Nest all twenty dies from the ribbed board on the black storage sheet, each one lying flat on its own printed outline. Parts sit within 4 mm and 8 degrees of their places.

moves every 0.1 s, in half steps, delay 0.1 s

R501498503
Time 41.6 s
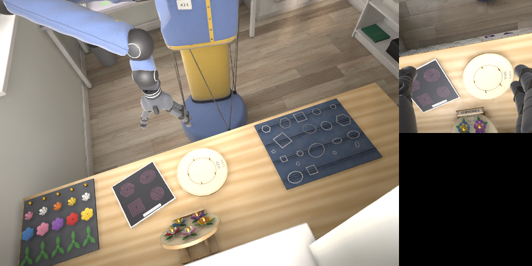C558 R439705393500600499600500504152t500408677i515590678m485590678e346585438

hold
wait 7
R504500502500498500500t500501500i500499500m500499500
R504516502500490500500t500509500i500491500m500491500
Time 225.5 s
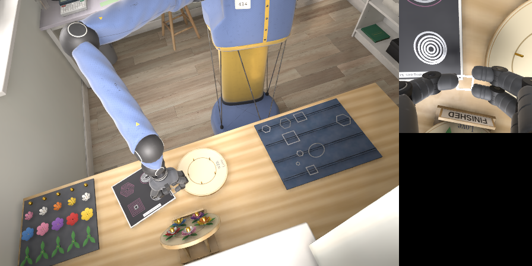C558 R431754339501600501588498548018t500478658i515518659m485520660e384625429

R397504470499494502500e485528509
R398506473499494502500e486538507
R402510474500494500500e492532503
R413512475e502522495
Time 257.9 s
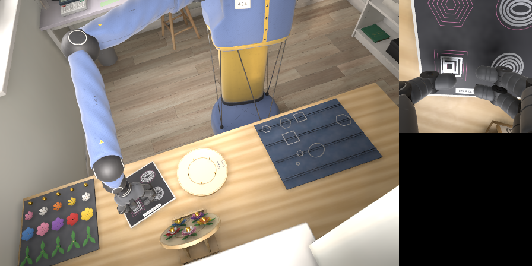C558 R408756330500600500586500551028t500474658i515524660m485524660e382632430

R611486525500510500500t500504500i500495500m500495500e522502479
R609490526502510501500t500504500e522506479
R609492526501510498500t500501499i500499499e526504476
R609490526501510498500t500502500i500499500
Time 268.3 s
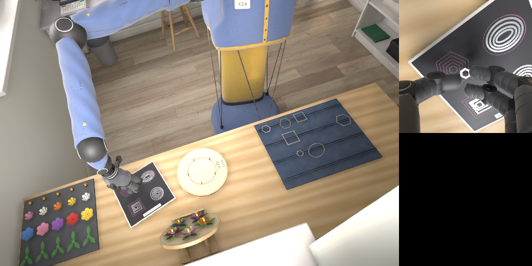C558 R386758346503600500600497491006t500484659i515514661m485509660e367633447

R488518501
R500508500
hold
hold
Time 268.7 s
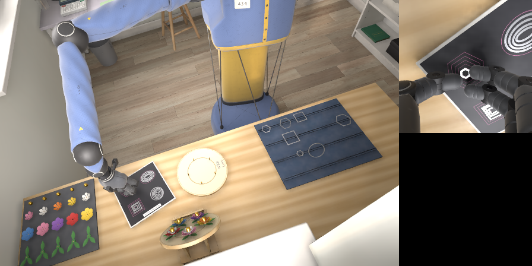C558 R383762345502600500600498491006t500484659i515514661m485509660e366635447

hold
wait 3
R504494502
hold
hold
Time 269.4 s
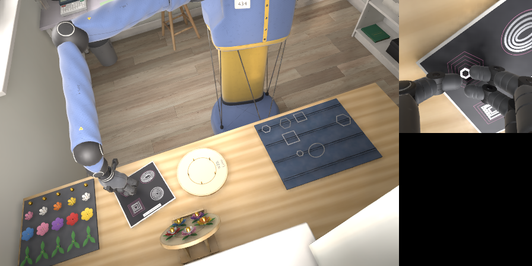C558 R383762345502600500600498491006t500484659i515514661m485509660e366635447

hold
R501504503
R503510503500502500500
R504508502
hold
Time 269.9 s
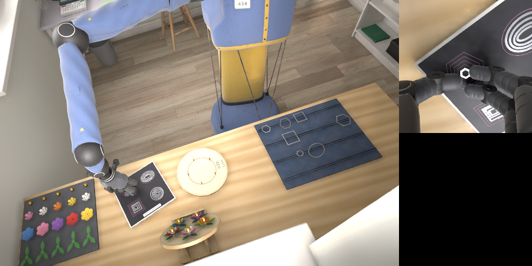C558 R383764345502600500599498490006t500484659i515514661m485509660e367636446

hold
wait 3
R501498503t500501500i500499500
Rt500499500i500501500m500501500
Rt500498500i500502500m500503500
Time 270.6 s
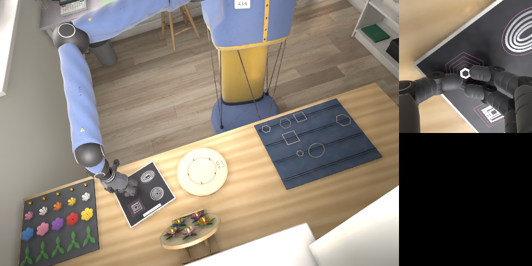C558 R383764345502600500599498490006t500484659i515515661m485509660e367636446

Rt500496500i500504500m500504500
Rt500497500m500507500
Rt500499500
Rm500505501
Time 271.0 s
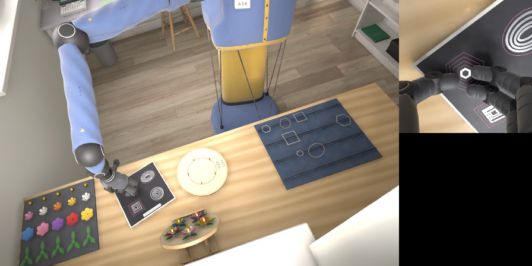C558 R383764345502600500599498490014t500480659i515518661m485515659e367636446

Ri500500499
hold
R501494503
R501488503
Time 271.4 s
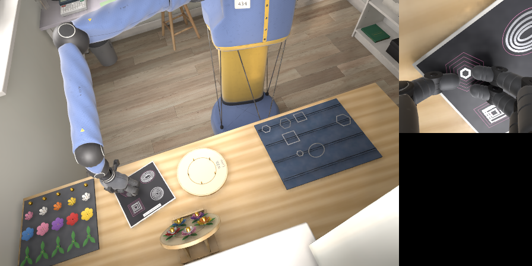C558 R383764345502600500599498490015t500480659i515518660m485518660e367636446

R502484501
R502486501
hold
hold
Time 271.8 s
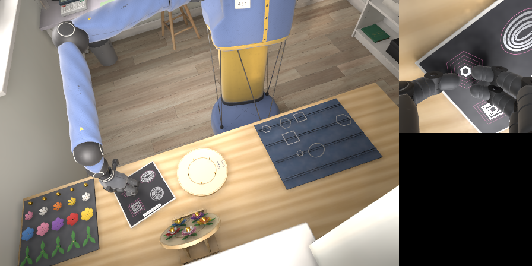C558 R383762345502600500599498490015t500480659i515518660m485518660e366635447

hold
R511486505t500494500i500506500m500506500
R525474507
R550468511500496500500
R576468516500494500500e508486492
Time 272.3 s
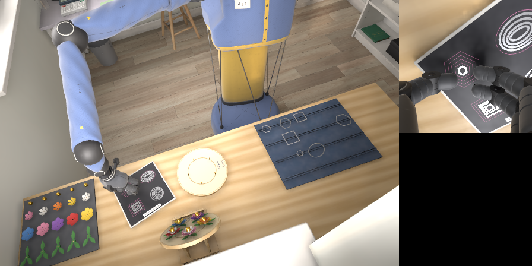C558 R385760346502600500599498490023t500476659i515522660m485522660e366634447

R598474521500492500500e514490484
R607482521500488500500e514494482
R610488522501486498500e519496476
R611490521501486498500e524496471
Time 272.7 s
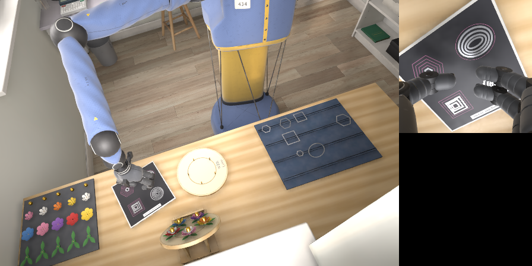C558 R404755349502600499600498496027t500474659i515524660m485524660e367631446

R609490522503488499500e528498466
R612492523501488498500e531500464
R612492523501486498500e531498465
R610494522500486500500e534498463
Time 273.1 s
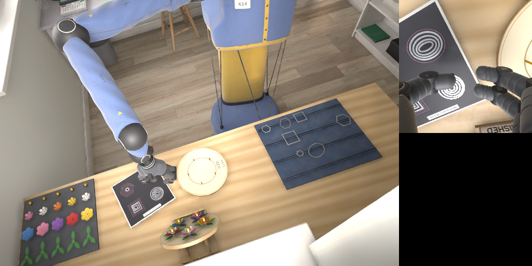C558 R430754354502600500600498507027t500474659i515524660m485524660e374629439

R613494521500488500500e541500457
R610496522501488498500e543498458
R608496523501486498500
R612496523501486498500
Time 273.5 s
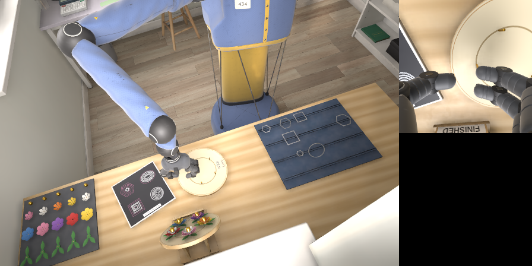C558 R453753358502600500599498516027t500474659i515524660m485524660e383628429

R610496522500488500500
R610498522500488500500e559500452
R609498522501488498500e560498454
R610496522501486498500e561500455
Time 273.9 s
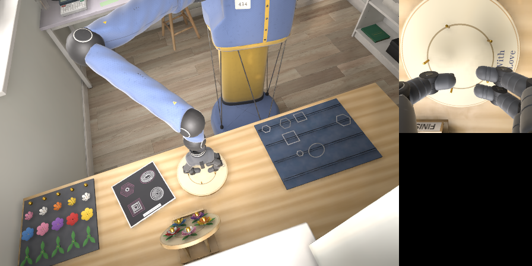C558 R474753362501600500597499524027t500474659i515524660m485524660e392628421

R610498522500486500500e569506452
R611496521500488500500e573502453
R610498522500488500500e574504456
R608500523500486500500e575506459
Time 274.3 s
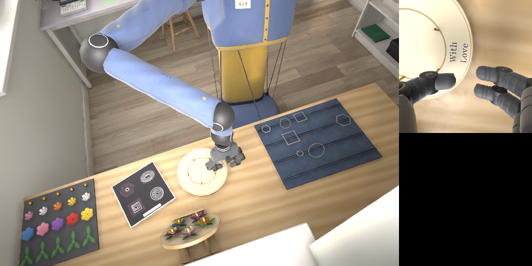C558 R498753365501600501594499534027t500474659i515524660m485524660e407627411

R609500522501486498500e579508460
R612500523501488498500e582508462
R610500522498488499500e588506464
R610502522498488499500e589508467
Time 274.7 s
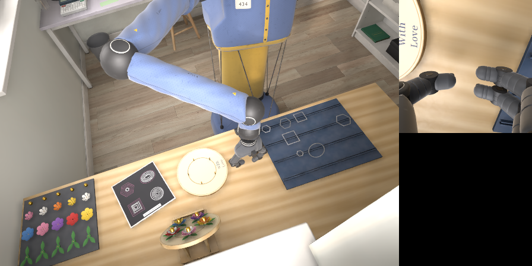C558 R524754370501600501590498543027t500474659i515524660m485524660e430628400

R612502523500486500500e593512469
R610500522500486500500e593512473
R609500522500488500500e593508478
R609502522498488499500e596508481
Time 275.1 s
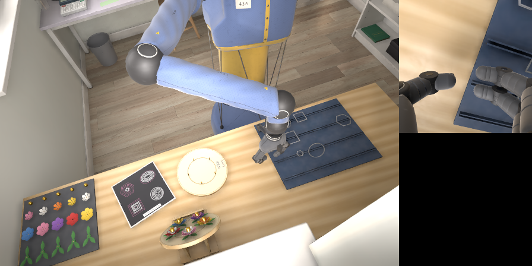C558 R544755374501600501586499551027t500474659i515524660m485524660e446629395

R603502519498488499500e590510485
R594504520501488498500e584514489
R580508518501490498500
R562510514498492499500
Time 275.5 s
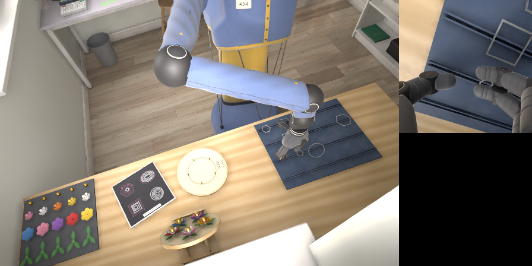C558 R568756378501600502580498559027t500474659i515524660m485524660e469631391

R537514510
R519514506
R507508503
hold
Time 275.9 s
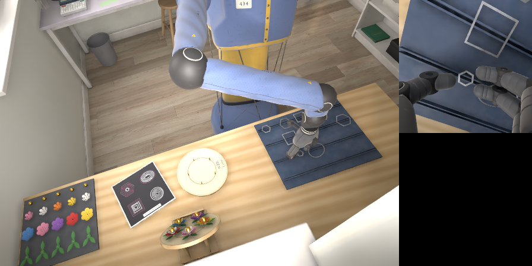C558 R575759380501600501579499561027t500474659i515524660m485524660e475633390

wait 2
R502498501
hold
R499500502
hold
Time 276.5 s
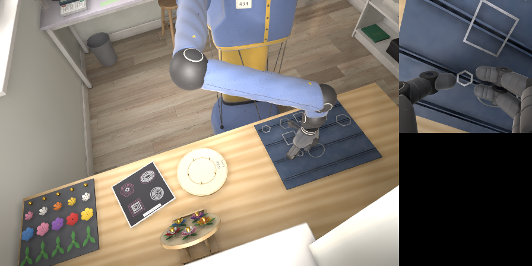C558 R575759380501600501579499561027t500474659i515524660m485524660e475633390

hold
hold
R501506503
R501512503
R503514503
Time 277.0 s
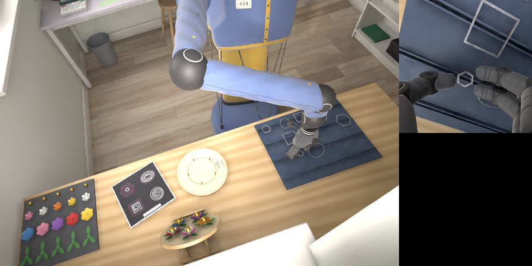C558 R575761380501600501579499561027t500474659i515524660m485524660e474634390

R503508503
R501504503
R501500503
hold
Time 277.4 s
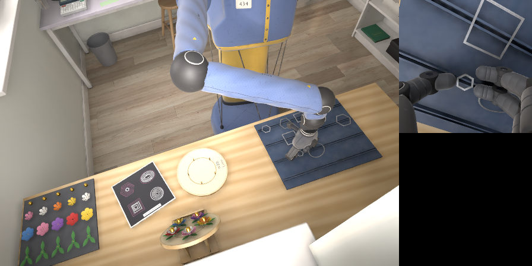C558 R575762380501600501579499561027t500475659i515524660m485524660e475635390

Rt500501500
Rt500505500i500496500m500496500
Rt500506500i500495500m500495500
Ri500495500m500495500
Rt500499500i500499500m500499500
Rt500499499i500500499
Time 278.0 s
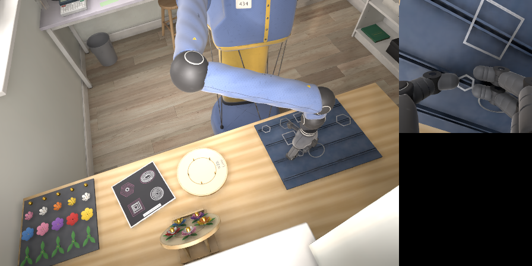C558 R575763380501600501579499561019t500478658i515520660m485521660e475635390

Rm500499499
Rt500501500i500499500m500498500
Ri500499500m500498500
hold
R502490501
R502482501t500502499
R501484503i500499500
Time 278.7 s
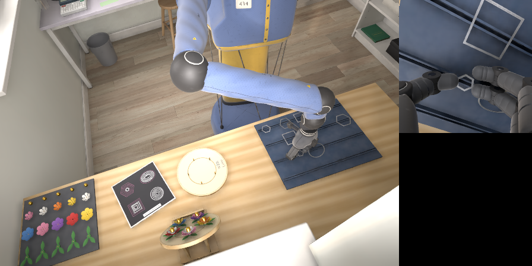C558 R575762380501600501579499561019t500478659i515519659m485520660e474634390

hold
Rm500497499
hold
R500496500
R494488499
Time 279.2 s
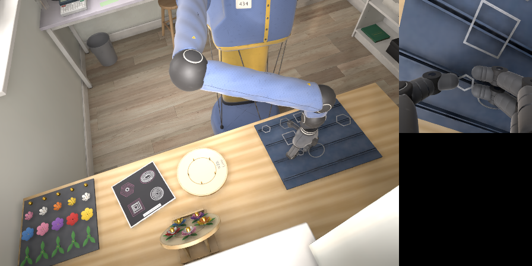C558 R575760380501600501579499561018t500479658i515518659m485520661e474634390

R481478498
R452476494500502500500e450482504
R422478488500504500500e429478508
R402484485502506501500
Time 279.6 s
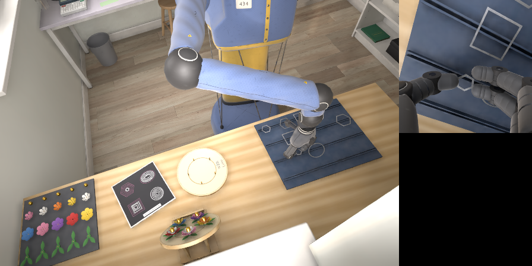C558 R568757379501600501579499561018t500479658i515518659m485520661e464630391

R395490484502508501500
R392494483500510500500
R391494485500510500500e403496523
R389494484502510501500e405494526
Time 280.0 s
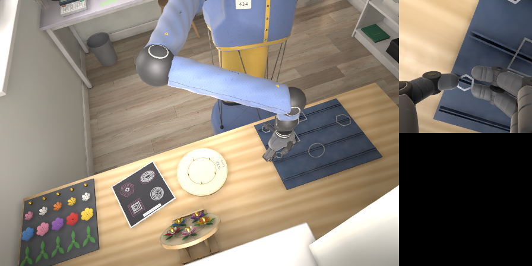C558 R545755375502600501583498556018t500479658i515518659m485520661e442628396

R394494484502510501500e411496528
R392494483499512502500e409498532
R393494485499510502500e408498536
R391494485500510500500e411500539
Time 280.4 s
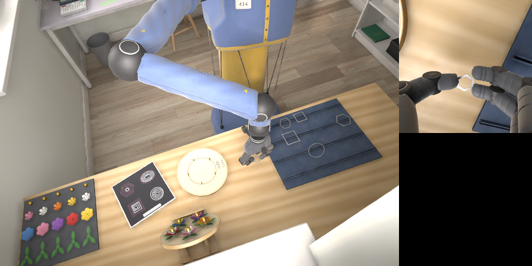C558 R521754371502600501587498549018t500479658i515518659m485520661e422627403

R394494484500510500500e416498542
R392494483501510503500
R392496483501510503500
R392496483499510502500
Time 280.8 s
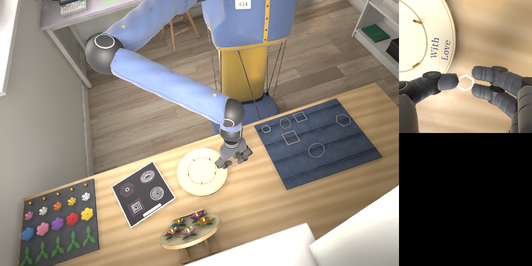C558 R498754368502600501590498543018t500479658i515518659m485520661e404627413

R392498483499510502500e426502548
R392496483499510502500e436500546
R392496483499510502500e438504547
R391498485500510500500e439506550
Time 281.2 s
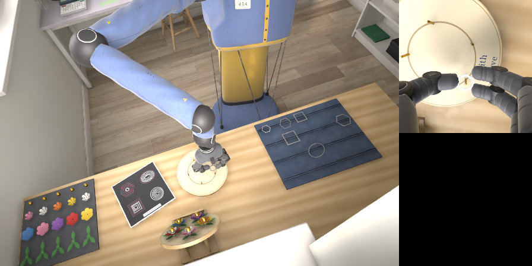C558 R474753364502600501593498536018t500479658i515518659m485520661e390627424

R391498485500510500500e447506546
R391498485499512502500e449510545
R392496483499512502500e451506546
R394496484499510502500e457508542
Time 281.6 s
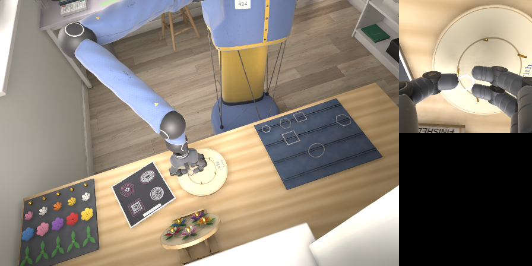C558 R450754360502600501596498528018t500479658i515518659m485520661e378628434

R392496483499510502500e463506538
R391500485499510502500
R392502483499510502500
R392504483499510502500
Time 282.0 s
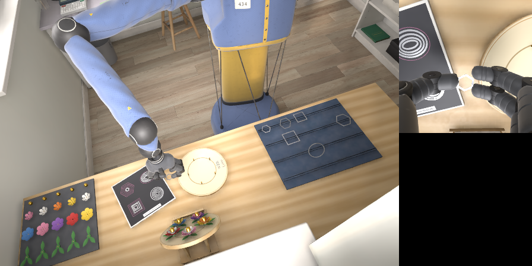C558 R426754356502600501598498521018t500479658i515518659m485520661e370629443

R392504483499510502500e478512525
R394504484499510502500e486504518
R394504484499510502500
R402508485499510502500
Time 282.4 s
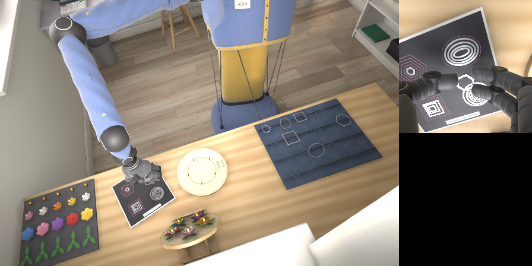C558 R403756353502600501599498514018t500479658i515518659m485520661e366631448

R409514488499510502500
R428522490499508502500
R450526493499506502500
R476524496
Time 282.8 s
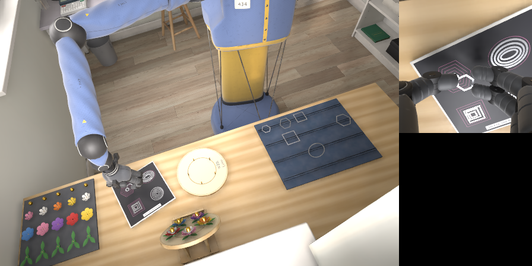C558 R385760350502600501600498507018t500479658i515518659m485520661e365634450

R493520501e507510490
R503510503e506504492
R504500502
hold
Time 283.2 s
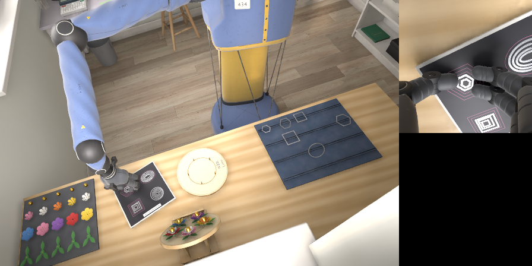C558 R383764349502600501600498507018t500478658i515518659m485520660e365635449

hold
Rt500501500m500498499
Rt500500501m500499500
Rt500498500i500502500m500502500
R501500503t500497500i500503500m500503500
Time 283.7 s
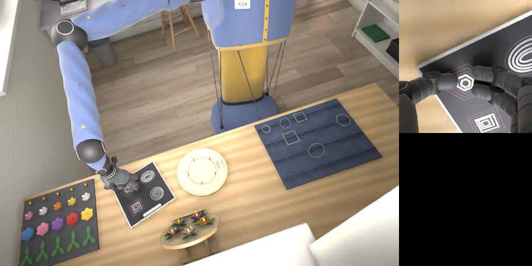C558 R383764349501600500600499507018t500478659i515518659m485520660e365635449

Rt500496500i500504500m500504500
hold
Rt500497501
Rt500497501m500503501
hold
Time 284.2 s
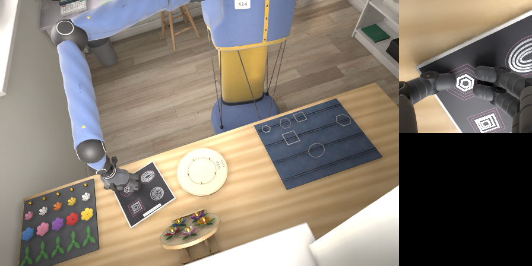C558 R383764349501600500600499507025t500475658i515522660m485523659e365635449

R501496503m500503502
R501492503m500503502
R504486502t500498501m500503502
R504484502t500501500
Ri500501500m500499499
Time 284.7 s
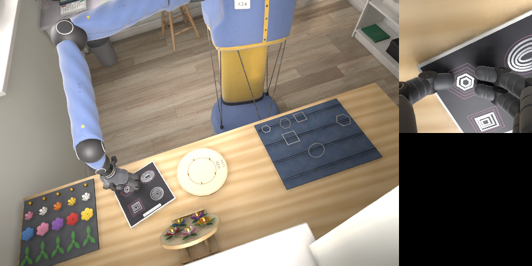C558 R383763349501600500600499507028t500473659i515522660m485526661e365634449

hold
Rm500498499
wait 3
R503494503
hold
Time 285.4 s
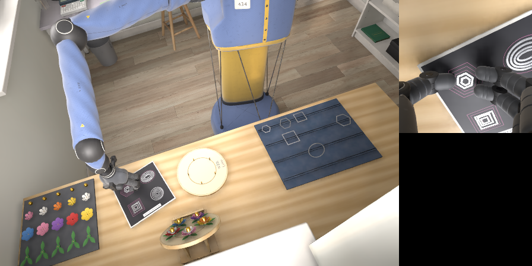C558 R383762349501600501600499507026t500475658i515523660m485524660e365634449

hold
R502496501
hold
R504494502t500496500i500505500m500504499
R508484506t500495500i500506500m500505499
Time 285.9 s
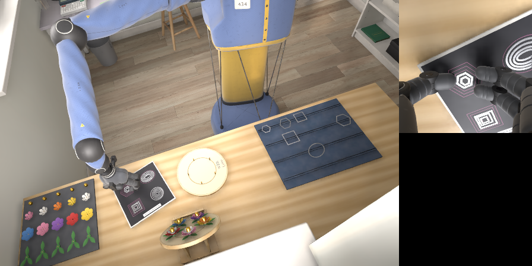C558 R383762349501600501600499507028t500474658i515524660m485524660e365634449

R522474510m500505500
R548468521500498500500
R573470532500494500500
R590476540500490500500e498490504
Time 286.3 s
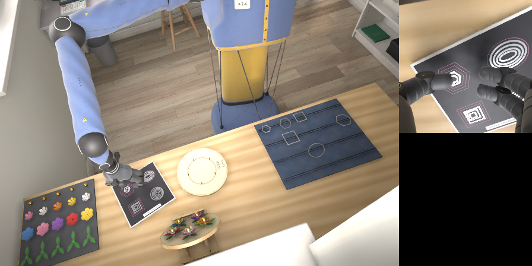C558 R392757353501600500600499509037t500470658i515529660m485529660e363632452

R600482542500488500500e504490495
R605486544501486498500e509492489
R605490544501486498500
R607492545501484498500
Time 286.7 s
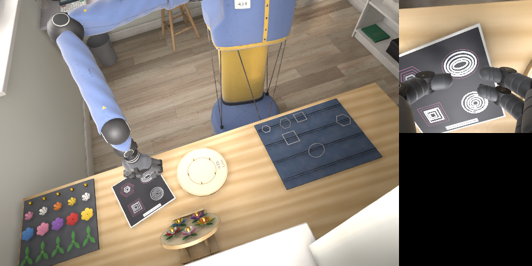C558 R411755361501600500599499517037t500470658i515529660m485529660e364630452

R607492545501484498500
R606494547503486499500e521494472
R604494546503486499500e525494467
R607494545501486498500e528492466
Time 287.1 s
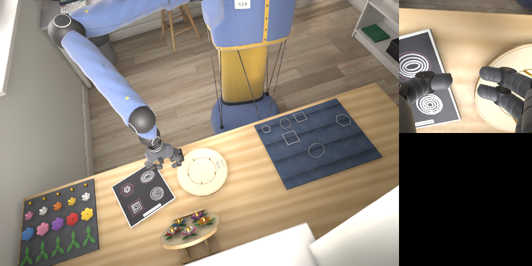C558 R436753371501600500596499529037t500470658i515529660m485529660e368628446

R605496544501486498500
R603496543500486500500
R605496544501486498500
R607498545501484498500e545498452
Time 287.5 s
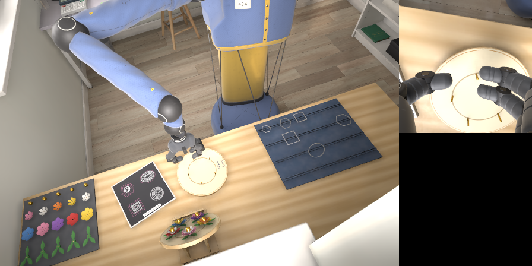C558 R455753379500600500593500537037t500470658i515529660m485529660e373627440

R603496543501484498500e553494449
R605496544501486498500e552494451
R604498546501486498500
R602498545500486500500
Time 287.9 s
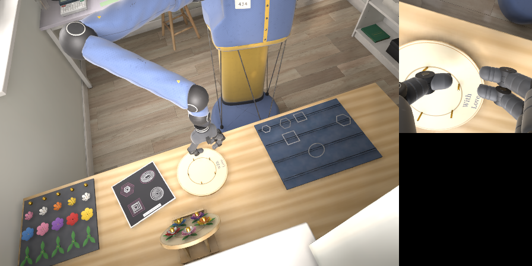C558 R481753389501600500587499549037t500470658i515529660m485529660e388626426

R603500543500486500500
R605500544501486498500e576502446
R606502547501486498500e578500447
R604502546500486500500e582504447
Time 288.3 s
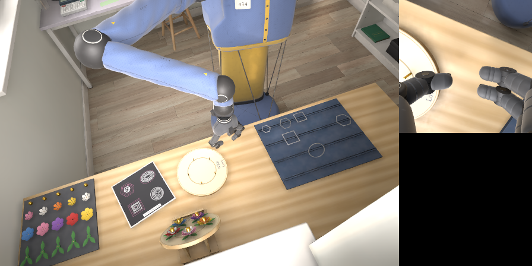C558 R503754398501600500582499557037t500470658i515529660m485529660e405625413

R605502544500486500500e591508448
R605502544501484498500e593508453
R601502543501486498500
R600504542501486498500
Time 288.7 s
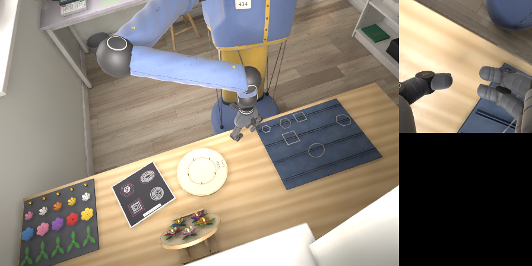C558 R525755407501600501575499566037t500470658i515529660m485529660e426626402

R590506538500486500500
R576508531500488500500e575510474
R559510526500492500500e558510482
R534512517e531514490
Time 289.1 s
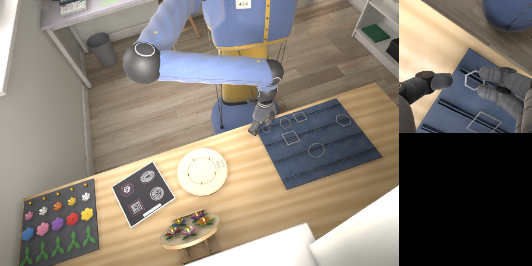C558 R540757413500600501570499571037t500470658i515529660m485529660e441628396

R517514510501498498500e511518496
R507508505
hold
hold
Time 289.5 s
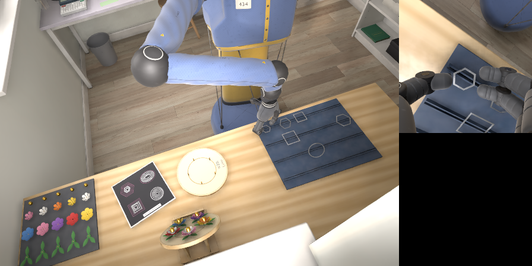C558 R543759414501600501569499572037t500470658i515529660m485529660e446630394

R502498501
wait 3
R499500502
hold
hold
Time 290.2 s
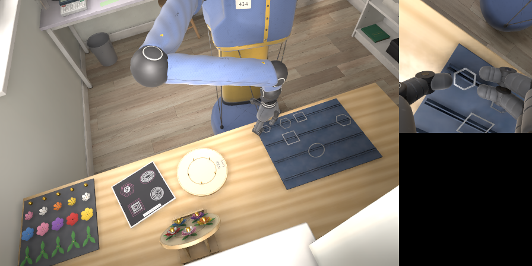C558 R543760414501600501569498572037t500470658i515529660m485529660e446631395

hold
R504504502
R504512502
R501514503
R501510503
